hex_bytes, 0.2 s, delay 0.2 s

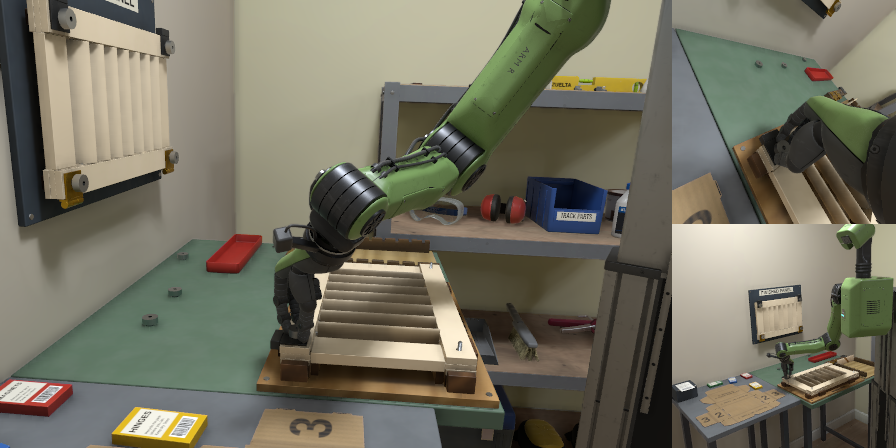R -43 303 649, 1 100 0, -49 0 87, 14, tips 13 30 124, 22 60 125, 2 59 124, -10 43 56. Base. Camera 364, 1 23 97, 100 -4 0

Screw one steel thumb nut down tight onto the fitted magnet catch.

7FB80C8027F680A816FFF7F87FE80D800800800800800800800800800800800800
